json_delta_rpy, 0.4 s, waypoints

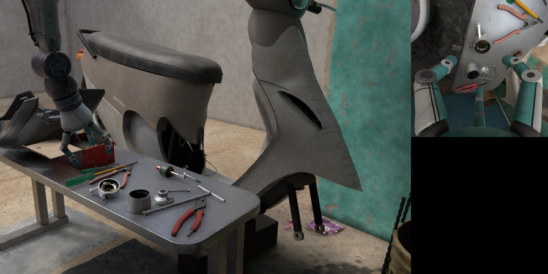R 386 -22 595, 35 -3 -94, 93 -14 35, 80, tips 0 -47 123, 41 23 123, -41 24 123. Camera -156 -843 932, 73 61 -30, 65 -76 1

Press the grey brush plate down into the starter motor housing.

{"arm": {"position": {"x": -15.6, "y": 1.3, "z": 14.0}, "rotation": {"roll": -0.3, "pitch": -2.2, "yaw": 0.0}, "grip": 0.68, "thumb": {"thumb_x": 0.0, "thumb_y": -0.3, "thumb_z": 0.0}, "index": {"index_x": 0.0, "index_y": 0.4, "index_z": 0.2}, "middle": {"middle_x": -0.2, "middle_y": 0.0, "middle_z": 0.3}}}
